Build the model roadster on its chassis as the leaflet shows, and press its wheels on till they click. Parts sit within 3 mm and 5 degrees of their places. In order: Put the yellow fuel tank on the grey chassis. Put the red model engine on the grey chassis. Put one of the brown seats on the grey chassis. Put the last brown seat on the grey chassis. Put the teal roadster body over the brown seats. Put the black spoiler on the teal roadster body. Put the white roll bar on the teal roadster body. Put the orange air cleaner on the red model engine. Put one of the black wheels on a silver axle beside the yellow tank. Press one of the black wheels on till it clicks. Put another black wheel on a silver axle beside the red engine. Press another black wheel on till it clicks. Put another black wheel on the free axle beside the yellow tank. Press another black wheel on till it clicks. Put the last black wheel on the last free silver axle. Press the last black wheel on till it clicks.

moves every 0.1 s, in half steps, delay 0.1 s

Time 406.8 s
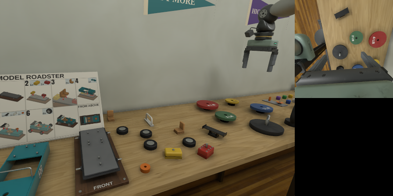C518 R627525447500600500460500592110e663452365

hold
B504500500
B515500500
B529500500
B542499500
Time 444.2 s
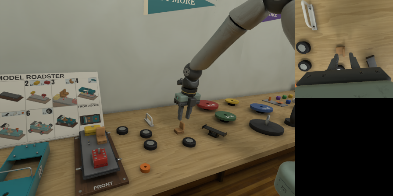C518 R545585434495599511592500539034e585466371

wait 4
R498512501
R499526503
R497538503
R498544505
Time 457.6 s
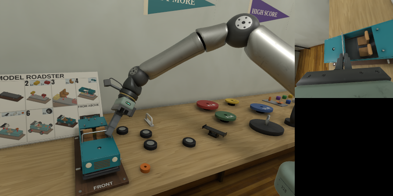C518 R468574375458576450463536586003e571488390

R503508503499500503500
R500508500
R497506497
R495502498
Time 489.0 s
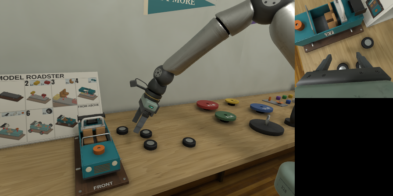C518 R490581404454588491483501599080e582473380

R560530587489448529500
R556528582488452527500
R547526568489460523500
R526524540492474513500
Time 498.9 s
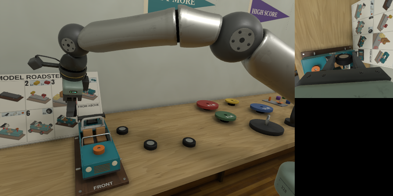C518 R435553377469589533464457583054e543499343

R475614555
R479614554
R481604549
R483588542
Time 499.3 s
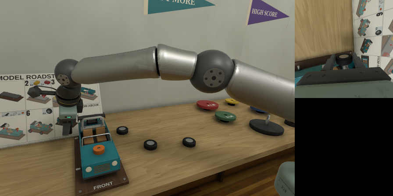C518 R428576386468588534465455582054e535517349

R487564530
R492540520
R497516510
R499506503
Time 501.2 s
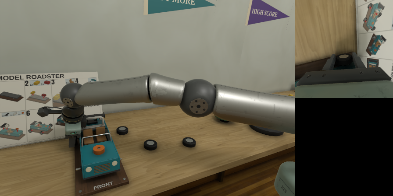C518 R428592395472589537466455583054e532533354

R508500504502502495500
R510500505502502495500
R515500507502504495500
R518502509502504493500
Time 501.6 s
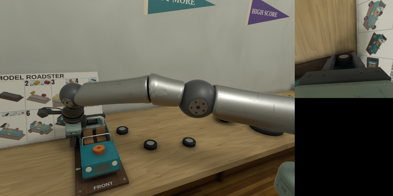C518 R428592395473589538465455582054e532533354

R520502510
R520502510502504493500
hold
hold
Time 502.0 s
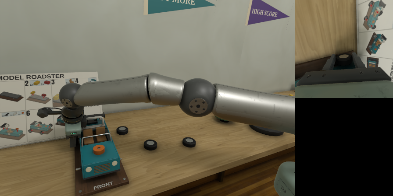C518 R428592395474589538466455582054e532532353

R510500505501502497500
R502500499500500500500
R500500500
R503500501500500500510
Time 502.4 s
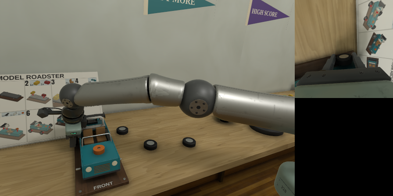C518 R428592395473589538466454582054e532533353

R503500501500500500500
hold
hold
hold
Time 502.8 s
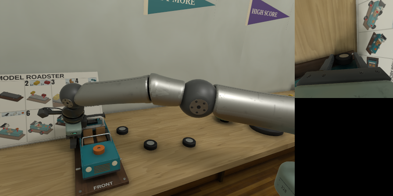C518 R429592395473589538466454582064e532533353

hold
R502486493
R506472485502500499500
R506462475511502502500
R504464469525506504500
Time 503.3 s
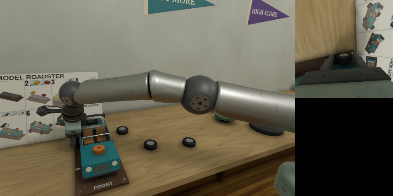C518 R429589393474588539466454582064e533529352

R500476468536506507500
R495496479543506508460
R487522505534506507460
R480540528520504504460
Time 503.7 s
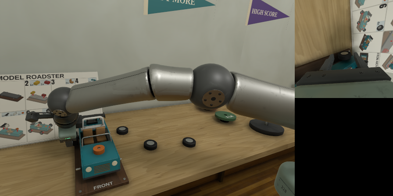C518 R429584387472575560471434569059e533522337

R483540536509502501472
R490526525
R494510513
R498506505
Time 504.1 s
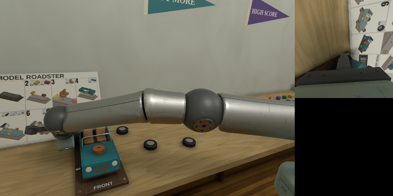C518 R426591393472568567474427563000e530536340

hold
hold
hold
hold
R505500502
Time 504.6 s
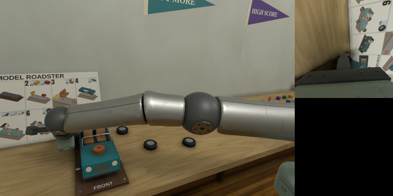C518 R425592394472568567474427563000e530538341

R508500504
R510498503
R510500505502502499500
R513500506
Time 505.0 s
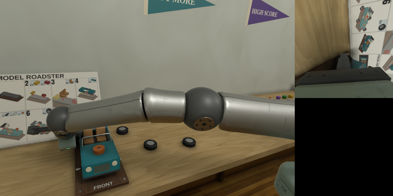C518 R426592394471568567474427563000e531534340

R518500509501504496500
R520502510
R525502512502506495500
R528502514502508493500
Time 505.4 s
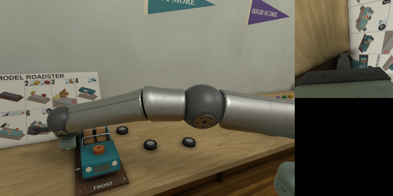C518 R426592394471568567474427563000e531532339

R531502515
R536502517504510492500
R504496501500500500500
hold
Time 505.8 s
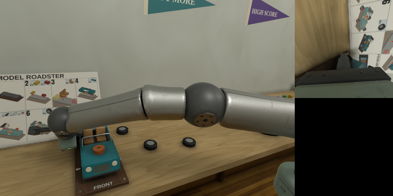C518 R427592394471568568474426562000e531531338

hold
hold
hold
hold
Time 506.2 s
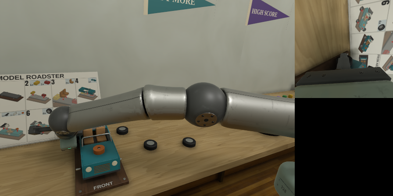C518 R426592394470568567474427563000e531532339

R509486490
R515472476
R521452457
R521440446
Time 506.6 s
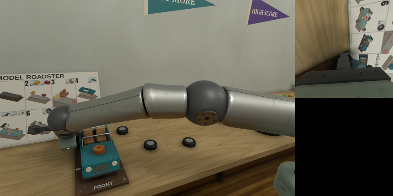C518 R427590392471568567474427563000e531529337

R518452454
R510470469
R504468486
R501458496
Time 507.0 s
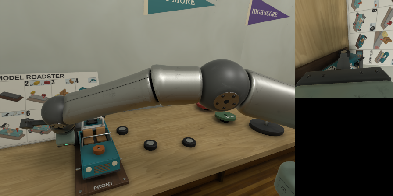C518 R431580383471568567474427563000e534518329

R505438502498500501500
R515422506494498502500
R539446516484492503500
R564484525476486504500
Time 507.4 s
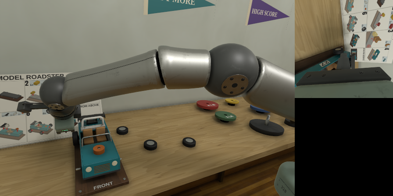C518 R432566383470569566474428564000e538509329

R581504531470482504540
R594518533463478504540
R606528537459476504540
R605530535461474503540e586428612
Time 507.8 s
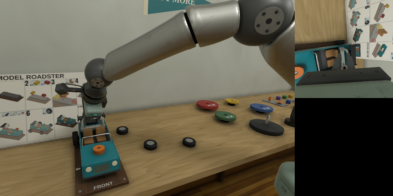C518 R449566389460580545467442574031e553484339

R600528531463474502540e581452612
R597528530464474500500e578470615
R597524534463472498500e574484614
R601526535461470497500e568496605
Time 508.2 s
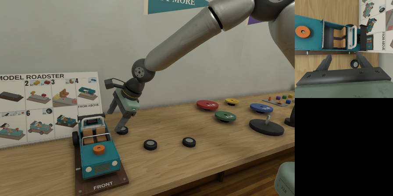C518 R471572396452587513453462580080e571472362

R607528535459466497500e568510605
R614528537459462497500e566524606
R617526538459460497500
R596534528465466495500
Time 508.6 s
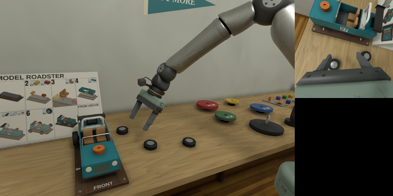C518 R495578403455586477434485573080e586473384

R562548514475476496500
R529552498484486497500
R504542488
R494526487
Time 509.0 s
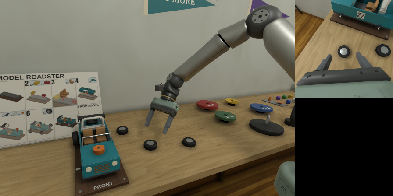C518 R510587406463580453421500561080e591482398

R495512493
R500504500500500500500
hold
hold
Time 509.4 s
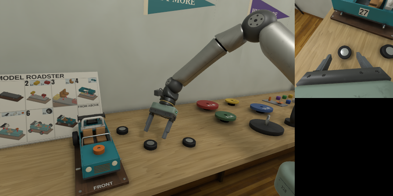C518 R509590404464580452420500561080e590484400

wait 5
R499500498
hold
hold
hold
R495510498
R491522493501498502500
R485534488
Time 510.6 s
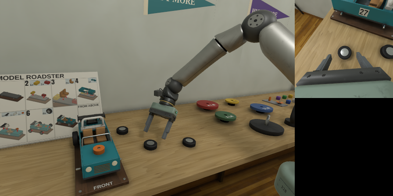C518 R509591404464580452420500561080e589484400

R483538482
R485532482
R491522486
R495510493
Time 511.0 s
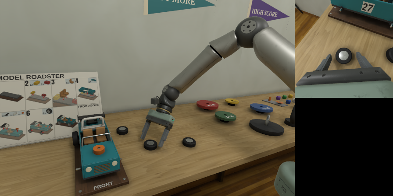C518 R505598401464580452420500560080e586489402

hold
R500500500
R501500502500500500460
R501500502500500500460
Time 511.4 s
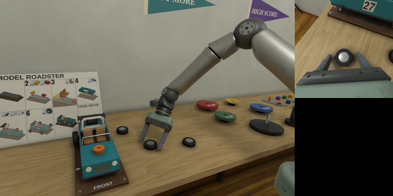C518 R505600400464580452420500560080e585490402

R500500500500500500460
R500500500500500500460
R500500500500500500490
R500500500500500500490
R500500500500500500490
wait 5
R500482500502500499500
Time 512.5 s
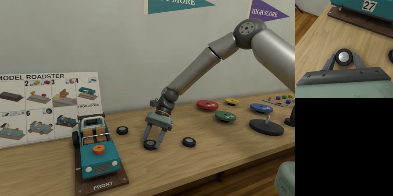C518 R505600400464580452420500560055e585490402

R500468500505500496500
R500476500519500487500
R499494498532500476500
R501502497542500468500
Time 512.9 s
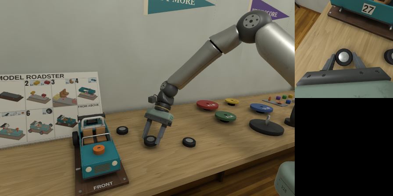C518 R505595400469586460420499560055e584485397

R503504501549500464500
R501504504554500460500
R501502502554500460500
R501498502555500462500
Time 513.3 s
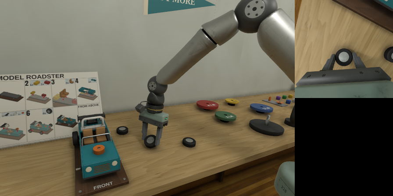C518 R505596400496600494420500560055e570478375

R501498504555500462500
R501496504556500459500
R501494504556500459500
R501492502555500462500
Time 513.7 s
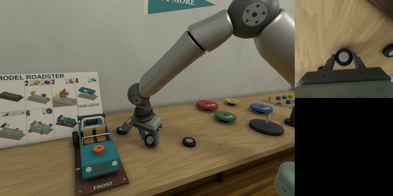C518 R505595401524591532420500560055e555483353

R500490500551500463500
R499492498544500468500
R499498498536500475500
R500510500521500486500
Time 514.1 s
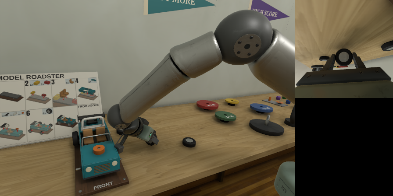C518 R505593401545566560420500560055e544496336

R500522500506500494500
R501516502
R500506500500500500500
hold
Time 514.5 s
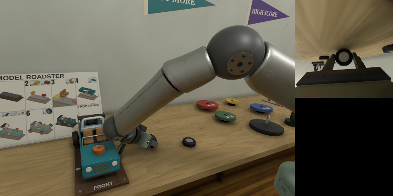C518 R505596401548560564420500560055e540503333

hold
hold
R502500499500500500510
R500500500500500500509
R500500500
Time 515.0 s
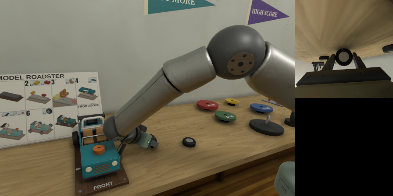C518 R505596401548560564420500560065e540503333

hold
hold
hold
R500502500492500507500
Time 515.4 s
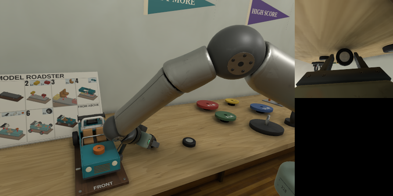C518 R505596401547560564420500560064e540503333

R501502502480500515500
R501502502466500524500
R500506500454500531500
R500504500447500537500
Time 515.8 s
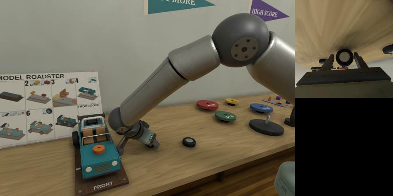C518 R505597401540573555420499560064e544496338

R500500500446500540500
R499498496447500537500
R497498497451500536500
R497496499461500528500
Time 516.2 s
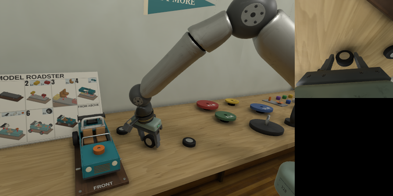C518 R505597401515597521420500560064e558482357

R498496501475500519500
R497500499486500509500
R499500498494500502460
R502500499498500501460
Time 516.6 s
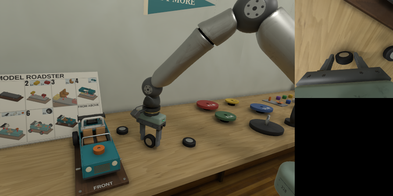C518 R505597401500600502420499560064e566479369

R502500499500500500460
R500500500500500500490
R500500500500500500490
R500500500500500500490
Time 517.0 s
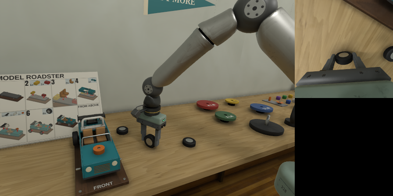C518 R505597400500600500420500559054e566479369

R500500500
hold
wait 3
R500482500
R497460497500502500500
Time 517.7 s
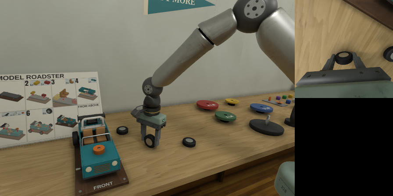C518 R505597400500600500420500559054e566479369

R478442478500506500500
R453434457503512501500e498484456
R432432437503518503500e487492445
R419436424503520503500
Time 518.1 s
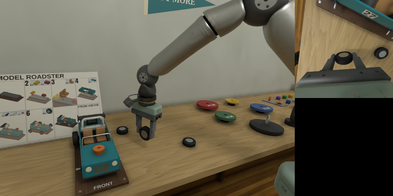C518 R498583394499600501424498565054e568475364

R411438421503522503500
R410438419503524503500
R412440418503524503500
R412440418503522503500
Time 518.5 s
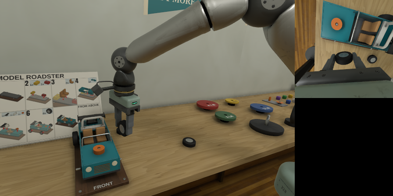C518 R478569377497600504436495577054e562477353

R412440418503522503500
R414440422503522503500
R423450431503520501500
R433458441503518501500
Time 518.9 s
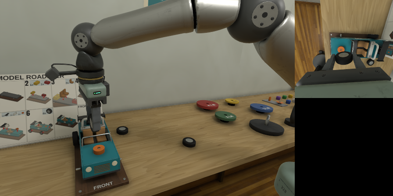C518 R459556359497600507450492586054e552486343

R440476449503516503500
R451532464503512501500
R462592482502508499500
R477624502
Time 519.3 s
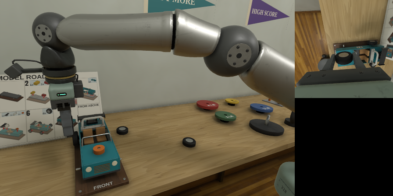C518 R447558349497599510460490591054e540503338

R489628510
R496618514499500503500
R496604512
R496572508
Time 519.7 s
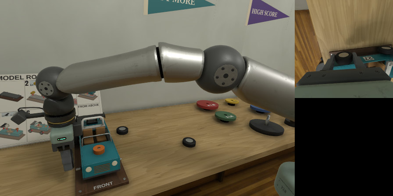C518 R445585351497599510461490592054e536512339

R498546505
R501520502
hold
hold
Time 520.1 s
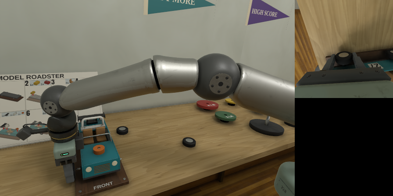C518 R445593352497599510461490592054e535516339

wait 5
R501500502
R503500503
R505500502
R507500502
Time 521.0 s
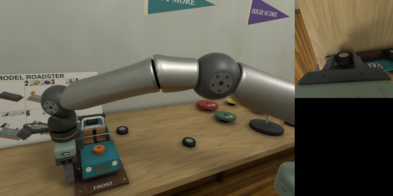C518 R445593352497599510461490592054e535515339

R510500503
R510498505
R508498506
R508500504
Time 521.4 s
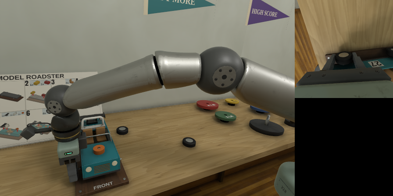C518 R447593353497599510461490592054e536512339

R508500504
R508500504
R505500502
hold
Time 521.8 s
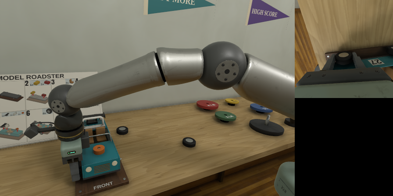C518 R448593353496599509461490592054e537510340

hold
R503500501502500499510
R500500500
R500500500500500500500
hold
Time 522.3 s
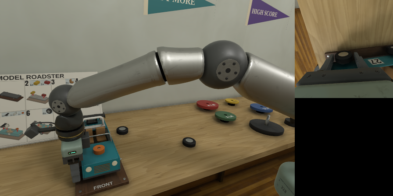C518 R448593354496599510461489592064e537510339

hold
hold
hold
R499486498
R499468496
